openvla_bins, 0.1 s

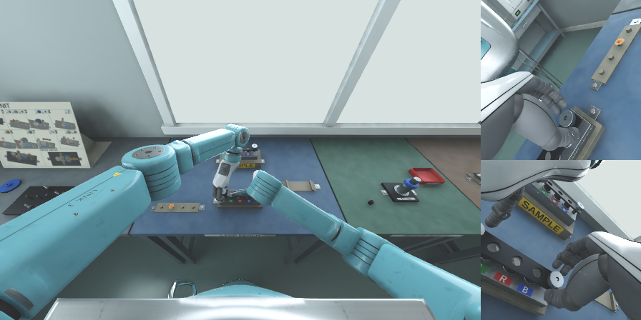R 63 120 611, 0 67 74, 18 -73 66, 34, tips 14 22 124, 25 71 125, 6 72 125. L -65 118 613, 0 67 74, 35 -70 63, 35, tips 18 -23 124, 23 -73 125, 6 -73 125. Base. Head 0 48. Camera 607, 0 -67 -74

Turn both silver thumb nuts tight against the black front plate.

128 124 123 128 128 128 89 128 128 128 128 128 128 128 128 128 128 124 124 128 128 128 89 128 128 128 128 128 128 128 128 128 128 128 128 128 128
